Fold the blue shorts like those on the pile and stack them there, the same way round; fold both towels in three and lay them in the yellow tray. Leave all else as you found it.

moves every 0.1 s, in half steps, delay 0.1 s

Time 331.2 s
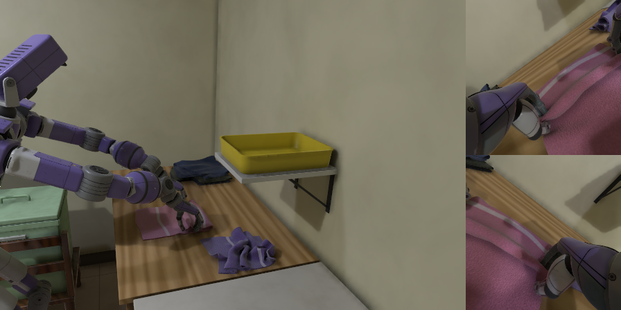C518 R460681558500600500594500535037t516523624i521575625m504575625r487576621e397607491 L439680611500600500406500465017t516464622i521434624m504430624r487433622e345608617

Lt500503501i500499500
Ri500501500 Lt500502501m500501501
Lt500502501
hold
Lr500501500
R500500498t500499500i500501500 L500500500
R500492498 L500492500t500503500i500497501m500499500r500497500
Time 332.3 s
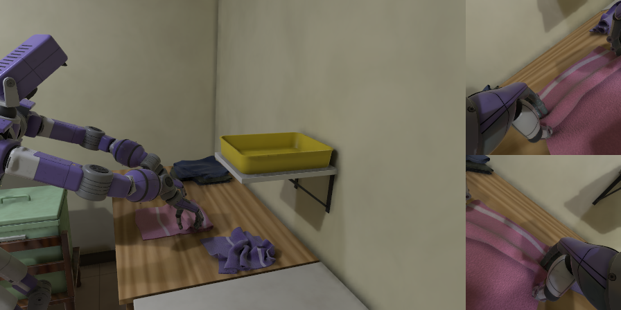C518 R460676557500600500594500535045t515517625i521577625m504577625r487577621e398604488 L439676612500600500406500465033t515476624i521429626m504429625r487430622e345606619

R492456503t500504500i500497500m500497500r500498500 L497458494t500502500i500499500m500499500r500498500
R481462505t500506499m500499500r500497500 L490462487
R471468508t501517496i500491498m500496499r500494500 L485466480t500496500i500504500m500504500r500504500
R463474510t500504500i500495500m500496500r500496500 L480474475t500493499i500504499m500502499
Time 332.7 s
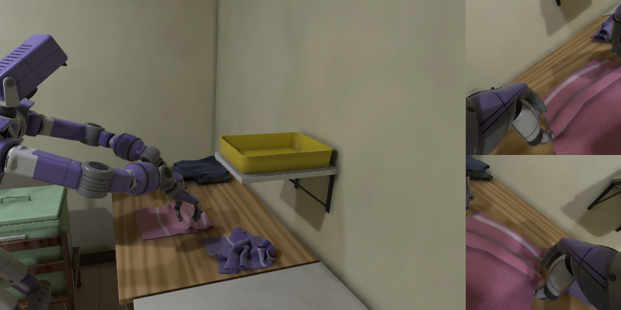C518 R459669558500600500594500535039t515520625i521575625m504574625r487575621e399602485 L438669610499600499407499464038t515480624i521427626m504427625r487426622e344603621

R461480510t499501500i500496500m500493500r500495500 L476482473t501482496i500510498m500505499r500506500e488488516
R463488510t499498502i500498501m500496501r500495500e504490489 L476488473t500497500i500505500m500504500
R466494505i500496500m500496500 L476492477t500500501r500505500
R476498504t500503500i500496500m500495500r500495500 L481498481t499503502i500502501m500504501r500506500
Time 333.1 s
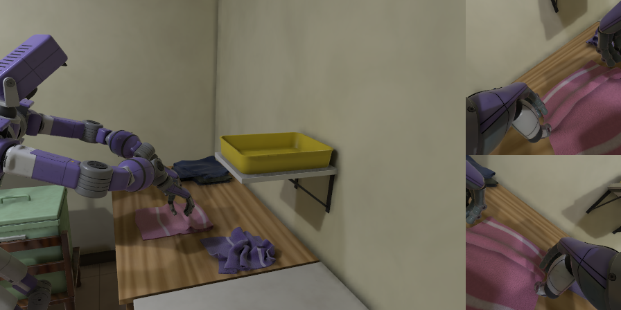C518 R451664560500600500594500535027t515526624i521569625m504568625r487569621e400600482 L433664605500600500407500464019t516467622i521435624m504431625r487432622e341601624

R484498502t500505500i500495500m500495500r500495500 L486498488t500499501i500504500m500505500
R490500501i500496500m500495500 L493500493t500497500m500505500
Rt501510498i500495499m500498499 Lt501490498i500506499m500503499
Rt500501500i500498500m500499500 Lt500499500i500501500m500501500
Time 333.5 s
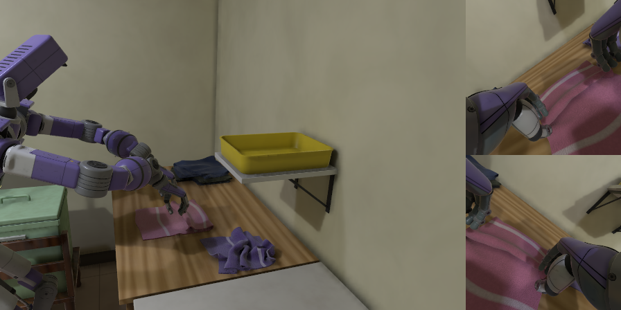C518 R447664561500600500594500535016t515531624i521563625m504562625r487562621e401600481 L430664602500600500407499464016t515469624i521438625m504437625r487438622e340601626

Rt501510497i500495498m500497499 Lt500492498i500505499m500503499
R500500500500498500500t499497501i500501501m500500501 Lt499503501i500498500m500500501 B501500500
B509500500
Lm500499500 B524500500
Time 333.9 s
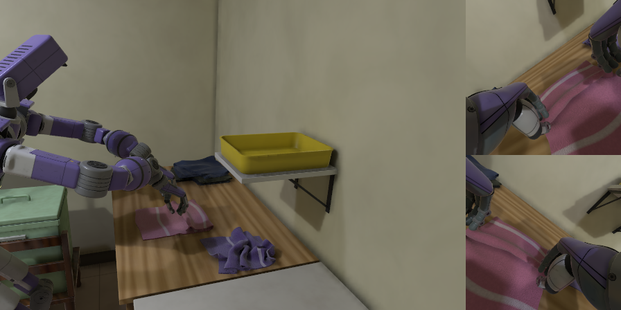C518 R447664561500600500593500536009t516536623i521560625m504561625r487562621e402600481 L430664602499600499407499464010t515465624i521441625m504439625r487438622e341601626

Li500498501 B540500500
B551500500
B552501499
R500500500 B545501499
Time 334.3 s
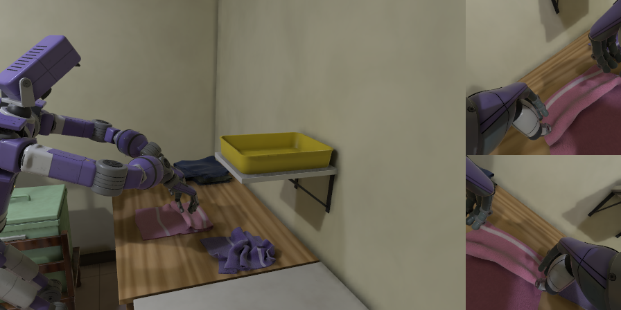C518 R460664565500600500593500536014t515533624i521562626m504562626r487562621e414600486 L443664607499600499407499464014t515468624i521438626m504438625r487438622e353601630

B531500500
B514500500
hold
hold
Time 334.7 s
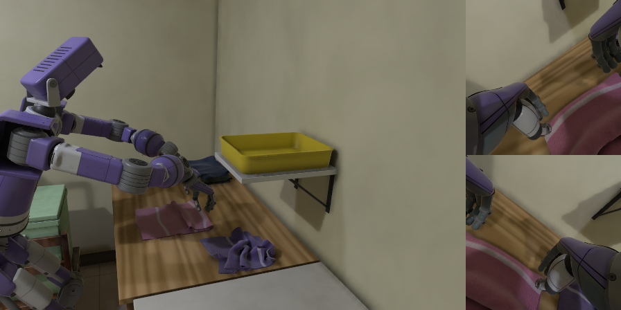C518 R474664571500600500593500536014t515533624i521562626m504562626r487562621e427600491 L458664612499600499407499464015t515468624i521438626m504438625r487438622e367601635

hold
hold
hold
hold
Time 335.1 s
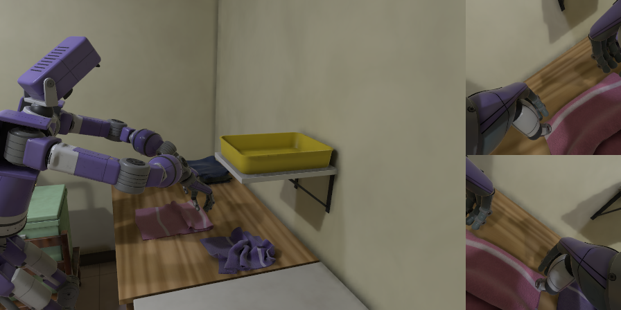C518 R473664570500600500593500536014t515533624i521562626m504562626r487562621e426600491 L456664611499600499407499464015t515468624i521438626m504438625r487438622e366601635

hold
R487498492t500498500i500501500m500501500r500501500 L485498496t500501500i500499500m500499500r500499500
R473496484t500497500i500502500m500502500r500502500 L469498495t500503500i500498500m500497500r500497500
R460494474m500502500r500503500 L452496491
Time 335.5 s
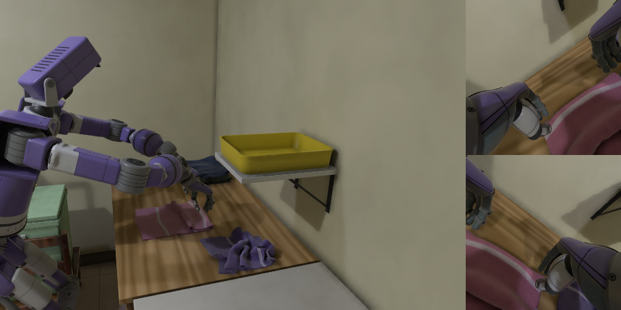C518 R472664570500600500593500536015t515532624i521562626m504562626r487562621e426600490 L455664611499600499407499464015t515468624i521438626m504438625r487438622e365601636

R449494469i500502500 L441494487i500498500
R442496464t500497500i500503500m500503500r500503500 L433496486t500503500i500497500m500497500r500497500
R438498463t500498500i500502500m500502500e497498454 L429498484e456496529
R436500463t500495500i500504500m500504500r500504500e495496456 L427498483500500500500t500504500i500496500m500496500r500496500e457494525
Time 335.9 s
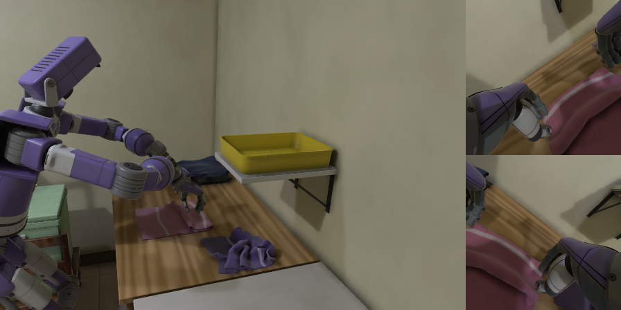C518 R462662563501600500593499536020t515529624i521565626m504564626r487565621e426600481 L444663609500600500407500464021t515471624i521435626m504435625r487435622e358602641

R434500463t500498500i500501500m500502500r500501500e494500458 L426500481i500498500m500498500r500498500e457498523
R434500463t500496500i500504500m500504500r500504500e492504463 L428502480t501504500i500496500m500496500r500496500e460502518
R434504465t501499500i500502500m500502500r500501500e491506465 L428504480t501502500i500498500m500498500r500498500e462502516
R434506465t501496500i500504500m500504500r500504500e491508469 L428506480502502500500t500504500i500497500m500497500r500497500e462502514
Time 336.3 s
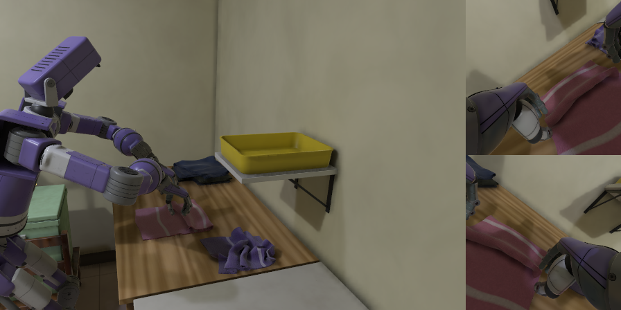C518 R448662556501600500593499536027t514526624i521568626m504568626r487568621e425600472 L428662605500600500407500464028t515475624i521432626m504431625r487431622e349601646

R434512467t500498500i500501500m500501500r500501500e490512471 L428512480t500502500
R432516468t500496500i500503500m500503500r500504500e488516475 L428516478t500503500i500497500m500497500r500497500
R437518469t500498500r500502500e489516479 L432516478t500502500
R441520472t500497500i500503500m500503500r500503500 L440520479t500503500i500498500m500498500r500498500
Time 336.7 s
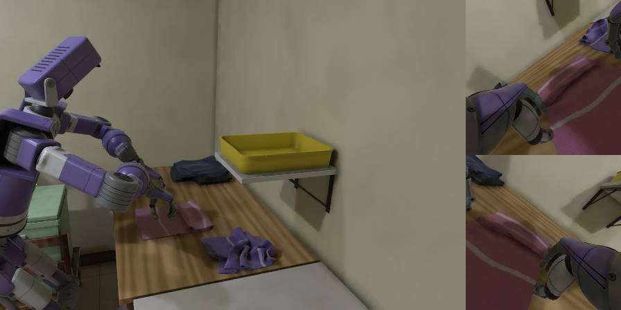C518 R435664549501600500593499536033t515522624i521571626m504571626r487572621e422603466 L413664601501600501406501465035t515478624i521428626m504428625r487428622e341602649

R454518479 L451518485i500498500m500498500r500498500
R465514485t500498500i500502500r500502500 L464514489
R474510490 L474510492
R487506494 L487506494
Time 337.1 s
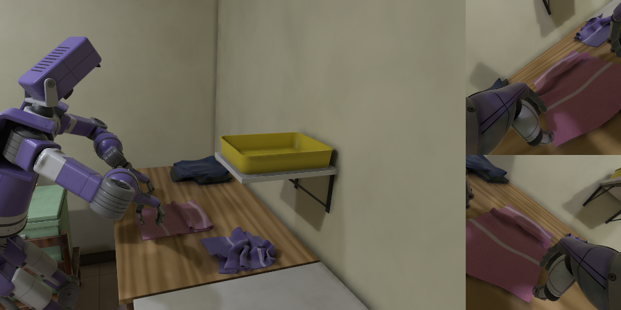C518 R424668544500600500593500536039t515520624i521574626m504574626r487575622e420606463 L403668597501600501406501465040t515480624i521426626m504425625r487425622e335605649

hold
hold
R500500500 L500500500
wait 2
R498500500
L498502502
hold
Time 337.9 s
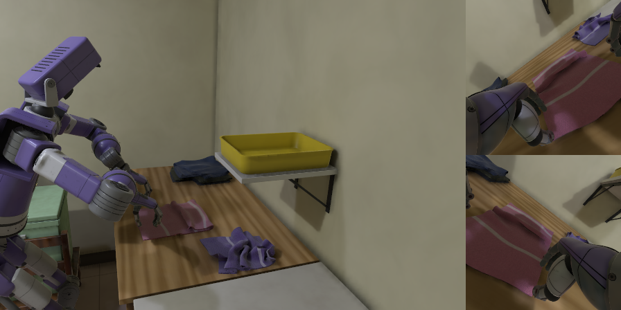C518 R422669543500600500593500536040t515519624i521575626m504574626r487575622e420607462 L401669597500600501406501465040t515481624i521425626m504425625r487425622e335605649

hold
hold
R500508500 L500506500
R500516502 L500514500
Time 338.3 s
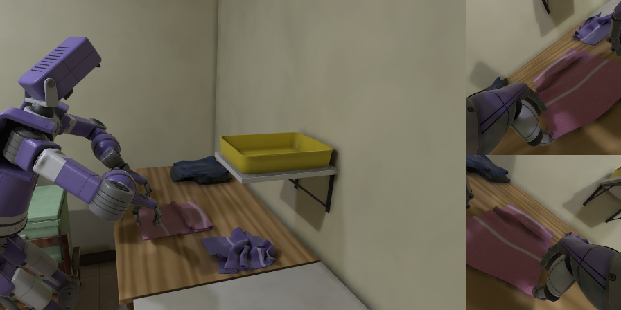C518 R422669543500600500593500536040t515519624i521575626m504574626r487575622e420607462 L400669597500600501406501465040t515481624i521425626m504425625r487425622e334606649

R500526502 L502526502498498500500
R500532502500502500500 L502532502
R500536500e497512505 L501534504
R498534500 L500534502
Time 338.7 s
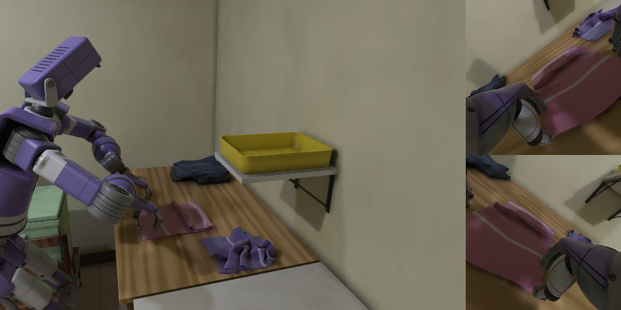C518 R422674544500600500594500535040t515519624i521575626m504574626r487575622e419610463 L401674597500600500407500464040t515481624i521425626m504425625r487425622e334607649

R500526502502500500500 L500526502
R500516500 L500516500
R500508500
hold
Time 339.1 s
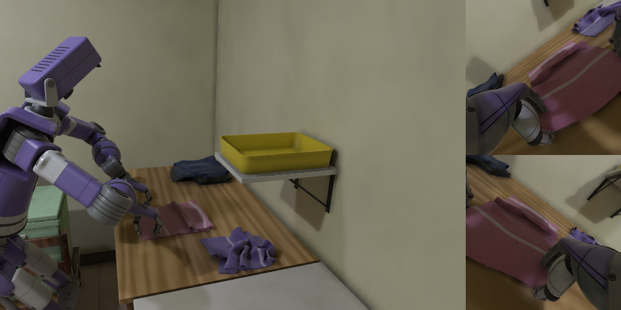C518 R422679544500600500594500535040t515519624i521575626m504574626r487575622e418612464 L401679597500600500407500464040t515481624i521425626m504425625r487425622e334610648

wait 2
L500502500
R500504500 L500504500
R500506500 L500506500
R500506500
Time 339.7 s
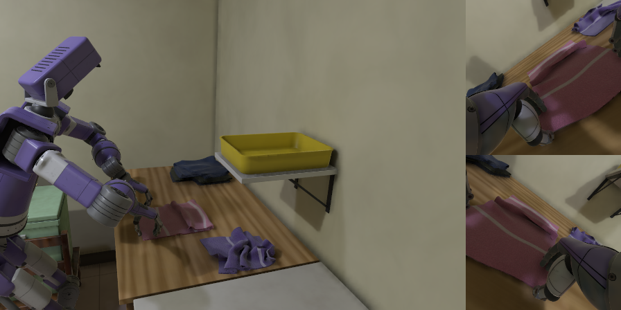C518 R422680544500600501594500535040t515519624i521575626m504574626r487575622e418612464 L401679597500600500407500464040t515481624i521425626m504425625r487425622e334610648

R500506500 L500504500
R500506500 L500506500
R500506500 L500506500
R500504500
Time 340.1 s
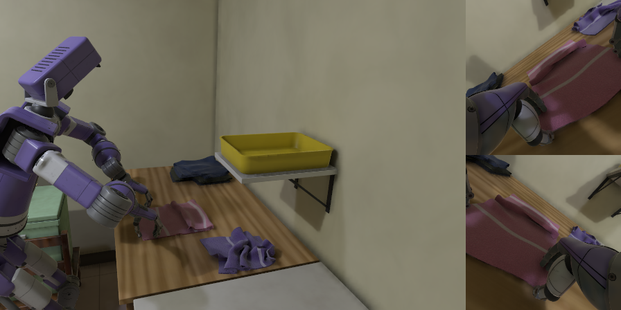C518 R422681544500600500594500535040t515519624i521575626m504574626r487575622e417613464 L401680598500600500407500464040t515481624i521425626m504425625r487425622e334610647

R500506500 L500502500
R500506500m500501500 L500504500
R500506500 L500506500
hold
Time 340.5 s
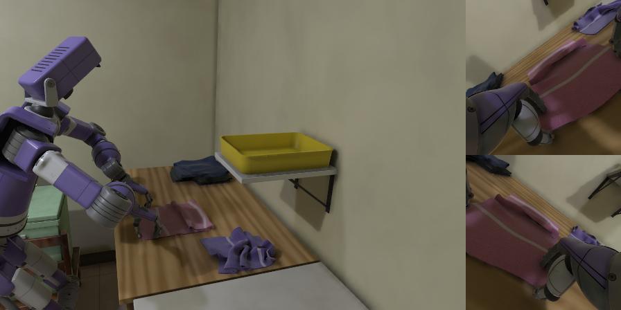C518 R422682544501600501594499535039t515519624i521574626m504574625r487575622e417613464 L401681597500600500407500464040t515481624i521425626m504425625r487425622e334611647

Ri500501500m501502500 L500504500
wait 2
Lm500500501
Li500500499
Rt500501500i500499500r500496500 Lt500498500i500502500r500504500
R500504500t501514498i500492499m500497500r500494500 L502504502t501491498i500506499m500502499r500506500
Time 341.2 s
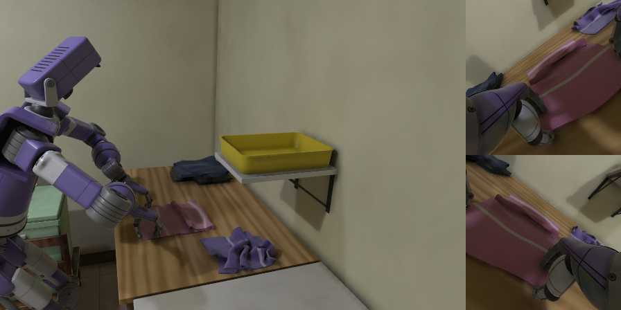C518 R422682544501600501594499535040t515519624i521574625m504574625r487575622e417613464 L401681597501600500407501464040t515481624i521425625m504425625r487425622e334611647

R502504500t503529492i499484496m500492498 Lt500498500i500501500m500502500r500502500
R502506502t505542482i499475492m500487496r500496500 L502504502t500499500i500501500m500501500r500503500
R502504502t504535483i499477492m500487496r500495500 L502504502t501484496i500510498m500505499r500503500
R502502502t502520490m500490498r500494500 L502504502t503466488i499519495m501510497
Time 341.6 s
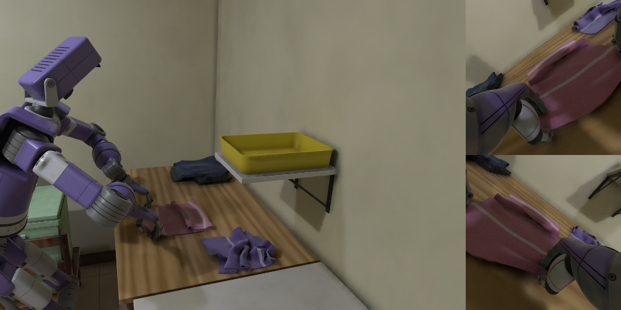C518 R423682544501600501594499535002t517546617i520561622m505564622r487569621e417614464 L402682598501600500407501464034t515477624i521429625m504427625r487429622e334611647

R504504501t503520489i500481493m500493499r500494500 L502504502t505459481i499524492m501513496r500503500
Rt502519490i500481493r500495500 L502502502t504472485i499519493m500511497r500504500
R504504501t503522488i499479492m500493498r500496500 L504502501500500502500t503478488i500518493m500509498r500505500
Rt502521489i498479493r500496500 Lt503477488i500519493m500508499r500505500
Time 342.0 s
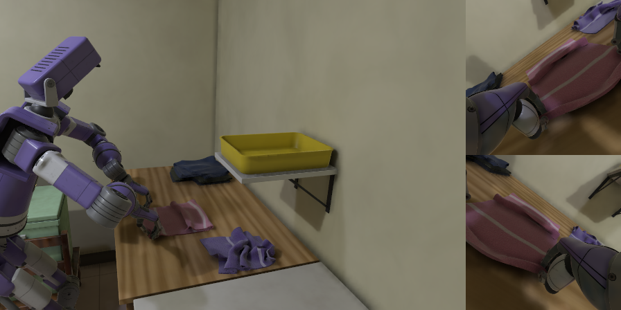C518 R423682544500600501594499535000t518547618i521561623m504559622r487562622e417613464 L402682598500600500407500464001t516454618i520439623m504439622r487434622e334611647

R504506501t503524486i499477491m500492498r500497500 L504504501t504476487i500521493r500505500
R506506499t504525485i501476490r500497500 L504504501t503475486i499522492m500509498r500504500
Rt505527484i502476490m501492497r500497500 L504504501t503474485i498523491m500510497r500504500
R506504499i501475490m501492497 L504506501t503473484i496523490m500510496r500504500
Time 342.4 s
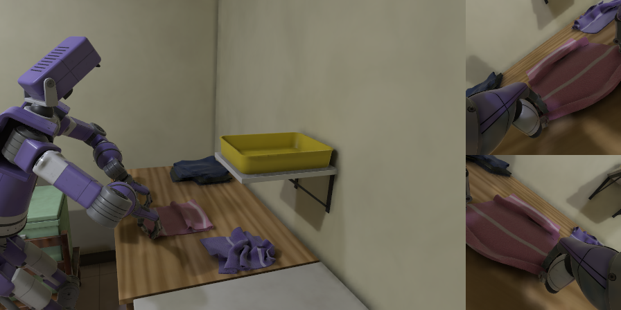C518 R424682545501600501594499535000t517546619i521560624m504557623r487558622e417613464 L403682598500600500407500464000t518454619i525440624m504441624r487440622e335611647

Rm500492497r500498500 Lt503473484i494523490m500511496r500504500
R504506501t502528483i497475489m500491497r500498500 L503504504t503472484
Rt502529482i497474488 L503506504t505472483i497525489
R502504502t502530482m501492496r500498500 Lm502511495r500502500
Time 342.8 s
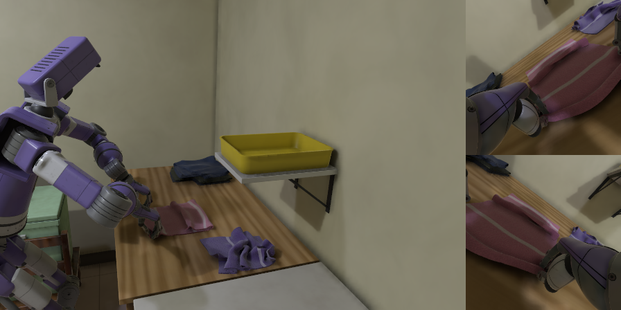C518 R424682545501600501594499535000t519546620i522559625m504555623r487555622e417613464 L403682598500600500407500464000t516453619i522440625m503442624r487444622e335611647

Rm501492496 L500506502t505471482i497526488
Rt503531482i498473488
Rt503531481m500491496r500499500 Lm500511495
Ri498472487 Lm500512495r500501500
Rm500490495r500498500 Li497527488
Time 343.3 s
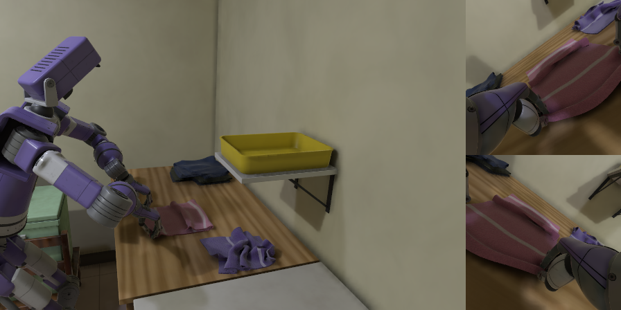C518 R424682545500600501594499535000t518546621i521560626m504555623r487553622e418613464 L403682598500600500407500464000t516453620i523440625m504442624r487446622e335611647

Rt503532480 Lt505470482
R504500499 L500500502t505470481
R504488499498500502500 L501490504t506469481i498528487m501512494r500501500
R506474499i498471486 L503476506
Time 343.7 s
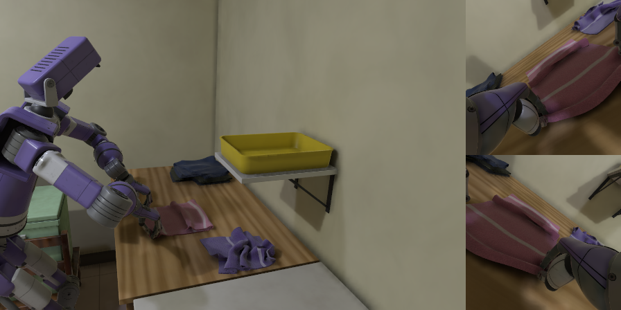C518 R424681545500600501594499535000t518546621i521560626m503554623r487552622e418613464 L403681598500600500407500464000t515453620i521440626m504443625r487447622e335611647

R508462501498500500500 L505462505
R511454504498500500500m502490495 L511452504500502500500m501513494r500501500
R517450508498500502500 L517452506500502502500t505469480
R526452508e515466506 L524452509498500502500
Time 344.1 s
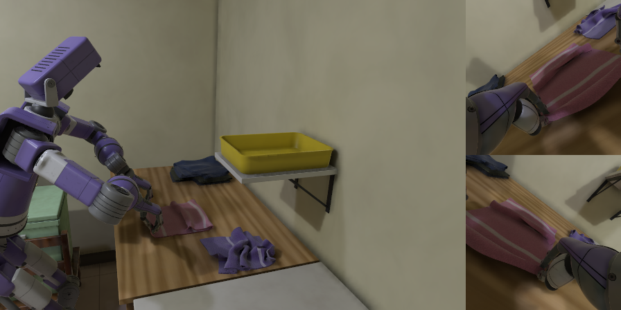C518 R426674545500600500594501535000t518547621i521560626m504554623r487551622e419610464 L405674599500600500406500465000t516453621i523440626m504443625r487448622e335608648

R530454512498500502500 L530454512499500504500t505468480
R534456513499500504500 L534456513499500504500i496529486
R537458515499500504500 L536458513499500504500e525472502
R539462514497500505500 L539462514499500504500m500514493r500501500
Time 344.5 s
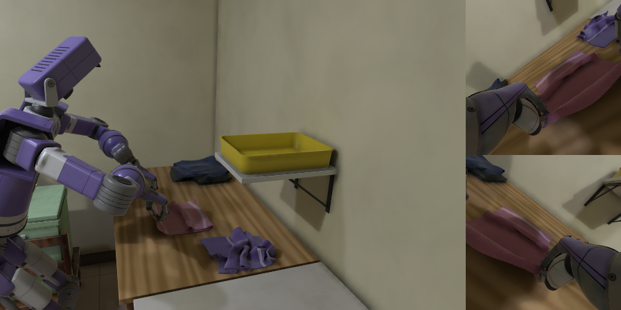C518 R432665548497600499594503535000t518547621i521560626m505554624r487551622e422603465 L410665601497600499406497465000t516453621i523440626m504443625r487448622e338603649

R543466518497500505500 L541464516499500504500t505468479
R545472519499500506500 L543472518497500507500
R547476519499500506500 L547476519497500507500i496530486
R549480519497500507500e511478521 L547480519497500507500
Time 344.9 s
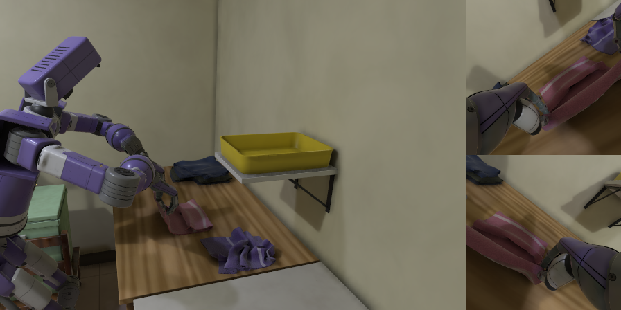C518 R440657551494600497593507535000t518547621i521560626m505554624r487551622e424598468 L419657605493600498407493465000t516453621i523440626m502444625r487449622e343599649

R551484519497500507500e510480525 L547484519497500507500t505467479
R552488521497500507500e508486527 L549488519497500507500r500501500
R552494521497500507500e506492529 L551494519499500506500
R554502520497500507500e507496533 L554502520499500506500i497531485
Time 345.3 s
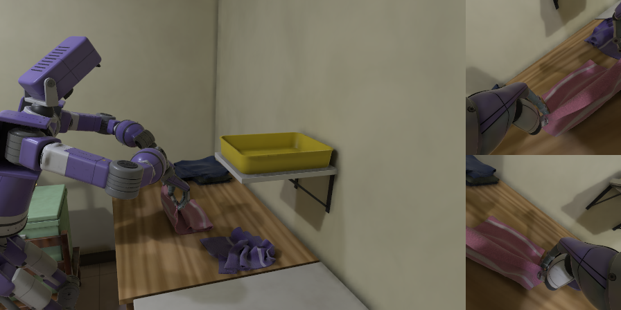C518 R451654555488599495593513535000t518546621i521560626m505554624r487551622e426595473 L429654608488599495407487465000t516453621i522440627m502445625r487449622e350597647

R554508520499500506500e505498536 L552508521497500507500
R552516521499502506500 L550516521497500507500
R549518519497502507500 L547518519497500507500
R547528517497500509500 L545528517497500509500
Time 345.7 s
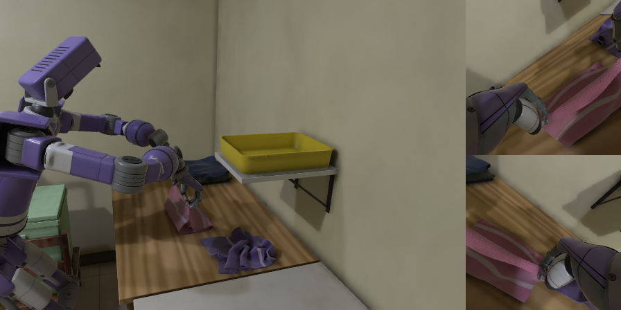C518 R463656560482598493592519534000t518546621i521560626m505554624r487551622e427595483 L440656613482598493408481466000t515453621i522440627m502445625r487450622e360597641

R545530515497500507500 L543530516499500506500
R541536516497500507500 L541536514499500506500
R537540515499500504500 L537540515499500504500
R534544513499500504500 L532544513497500505500
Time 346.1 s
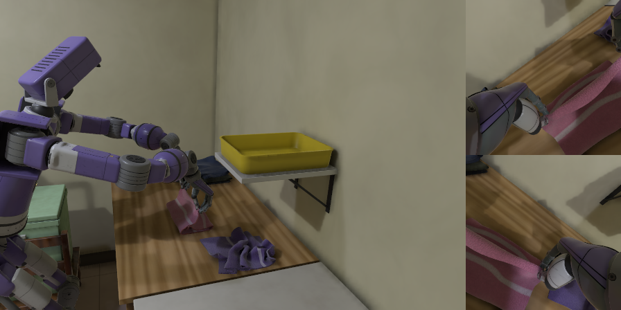C518 R471661562477597491591525534000t518546621i521560626m505554624r487551622e427597491 L448661616477597492409476466000t515453621i522440627m502445625r487450622e366599636

R532548511499500504500 L530546512499500504500
R526544510499500504500 L526544510499500504500
R521540507498500502500 L521540507e528510470
R517534506498500502500 L515534506498500502500
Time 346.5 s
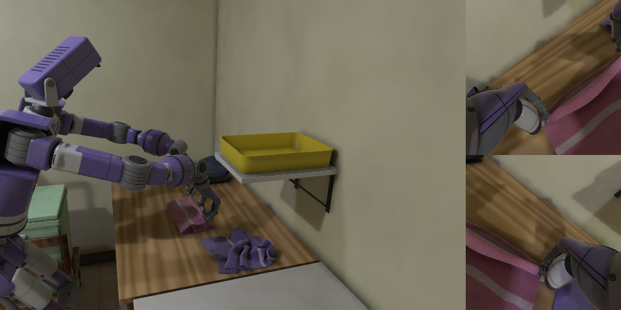C518 R477671565473596490590528534000t518546621i521560626m505554624r487551622e425601501 L454670618474596490410472466000t515453621i522440627m502445625r487450622e372603629

R513526504 L511524504500500502500
R507514503 L507516503
R502508500
L500502500
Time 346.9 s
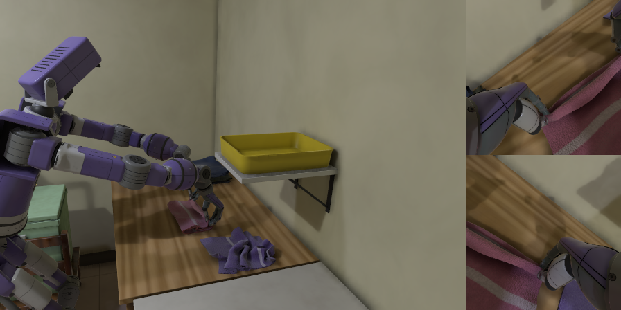C518 R480676566472595489589530534000t518546621i521560626m505554624r487551622e422603509 L457676619472596489411470466000t515453621i522440627m502445625r487450622e376604624

hold
hold
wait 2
Rt502529483i498473488m500491496 Lt505470482i497528487m503511494r500499500
Rt500514493i499483493m499497498r500504500 Lt502485493i498518493m502505497r500495500
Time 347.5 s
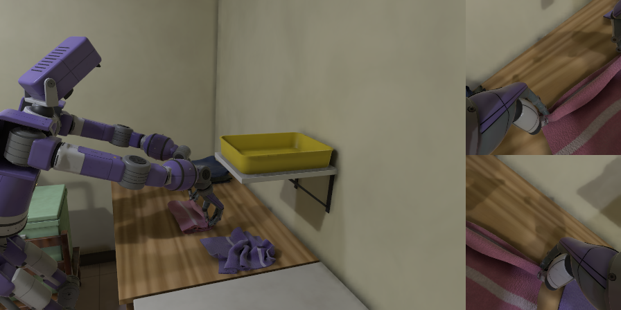C518 R480676566473596489589529534000t518546621i521560626m505554624r487551622e422604509 L457676619472596490411471466000t515453621i522440627m502445625r487450622e376604624

Rt497495502i499495498m499503501r500507500 Lt500505501i499505497m501498499r500491500
Rt497488503i499499499m499505501r500508500 Lt499513503i498501499m500496500r500491500
Rt496486504i499499499m500505502 Lt500514504
Rt497488502 Lt500513503
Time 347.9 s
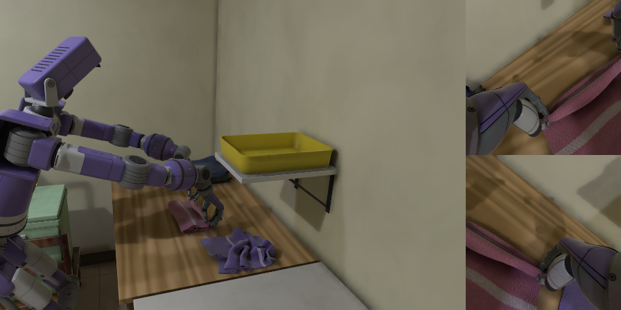C518 R480676566473596489590529533004t516539623i521559625m504558625r487559622e422604509 L457676619472596490411471466005t515461623i521441625m504441625r487441622e376604624

Rt499493501i500503500m500504500r500503500 Lt500507501i500497500m500497500r500497500
Rt500498500 Lt500502500
Rm500502500
hold
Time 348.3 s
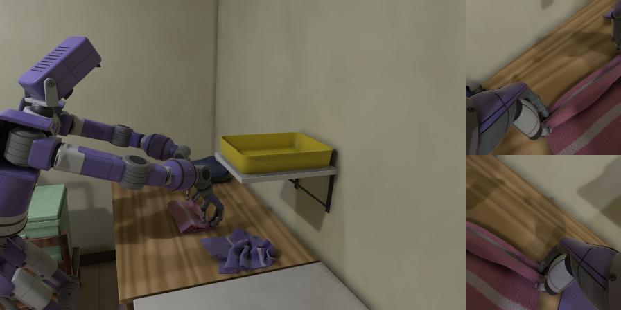C518 R480676566473596489590529533016t515531625i521562625m504562625r487562622e422604509 L457676619472596490411471466016t515469625i521438625m504438625r487438622e376604624

Rt500498500i500503500m500502500r500503500 Lt500502499i500497500m500497500r500497500
R502500502 L502500500
Rt500496500i500504500m500504500r500505500 L504500501t500504500i500496500m500496500r500496500
R505500503i500503500 L504500501t500503500i500497500
R506500501t500497500i500503500m500503500r500503500 L505500503t500503500i500497500m500497500r500497500
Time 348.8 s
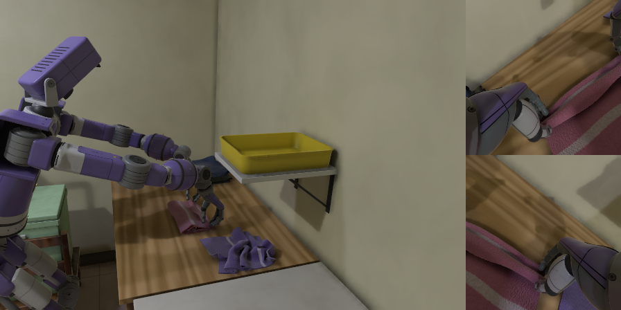C518 R480676566472596489590530533021t515529625i521565625m504565625r487565622e422604509 L457676619472596490411471466021t515471624i521435625m504435625r487435622e376604624

R505500503 L505500503
R504500501 L504500501
hold
hold
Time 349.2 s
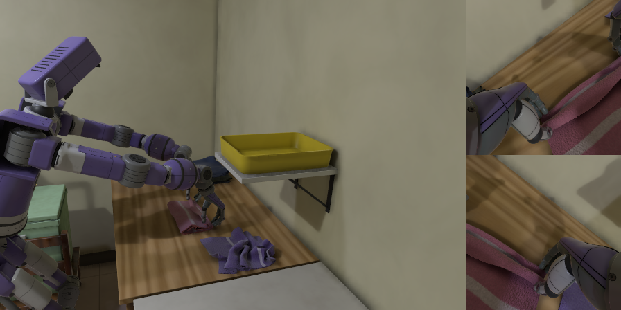C518 R481676566472596489589530534026t514526625i521567625m504568625r487568622e421603512 L458676620472596490411471466027t515474624i521432625m504432625r487432622e377604623

hold
hold
R500492500500500498500 L500494500500500498500
R498484500501500496500 L498486500501500494500
R498478500505500491500 L498478498505500491500
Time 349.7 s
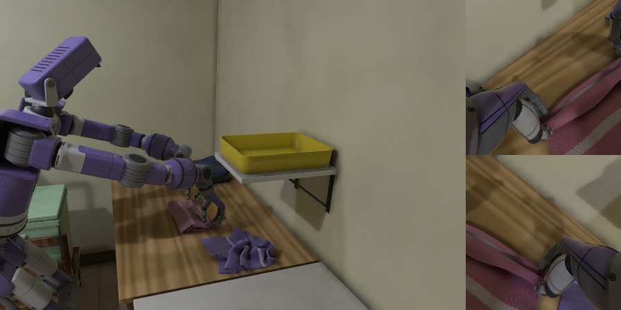C518 R481675566473596489590529534027t514526625i521568625m504568625r487568622e421603511 L458675620473596490410471466027t515474624i521432625m504432625r487432622e377604623

R494476501506500487500t501502500i500499500m500499500r500498500e519488449 L495476497506500487500t500498500i500502500m500502500r501501500
R490478500508500483500 L493478493506500483500t500494499i500503499m500501500r501506500
R484482500507500481500t500504500i500498500m500497500r500497500 L488484490507500481500t500498500i500502500m500502500r500503500
R474490504509500480500t500505499m500499500r500495500 L485490480507500479500t501494499i500504499
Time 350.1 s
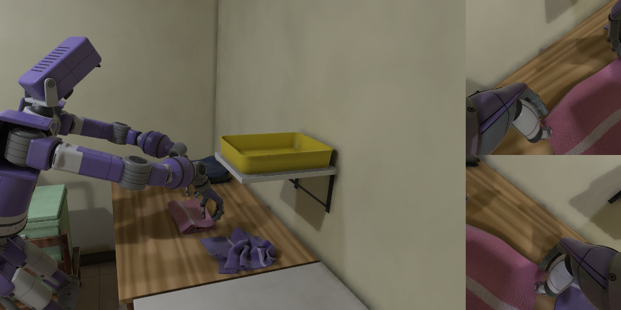C518 R480671567486599494593516534023t515528625i521567625m504566625r487566622e425601498 L457671618486599495408485465021t515470624i521435625m504434625r488436622e370603631

R468492505509500480500t501514496i500493498m500496499 L480492473507500479500t502484495i499510497m500505498r500503500
R466496503507500481500t500502500i500496500m500496500 L477496471507500481500t500498500i500503500m500504500r500502500
R466498503507500481500t501508498i500496499m500497499r500498500 L478498473507500481500t500495499i500503500m500502500r500504500
R468506503507500481500t499495501i500502501m500499500 L476506473507500481500t499508503i500496502m500499501e474510514
